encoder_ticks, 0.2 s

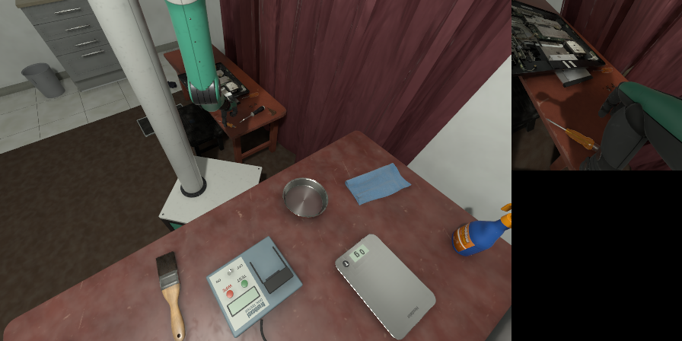R joints -106 -6 60 -41 -27 65, 10 394 62, -4 1 -100, 28 96 0, 61, tips 21 2 153, 21 112 155, 8 55 93. Camera 391 -625 989, -13 58 -81, 98 21 0
843,1984,2731,1585,1746,2792,61,21,2,153,21,112,155,8,55,93

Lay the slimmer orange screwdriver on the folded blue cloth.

839,1992,2713,1568,1747,2810,45,22,14,151,22,100,148,8,54,93
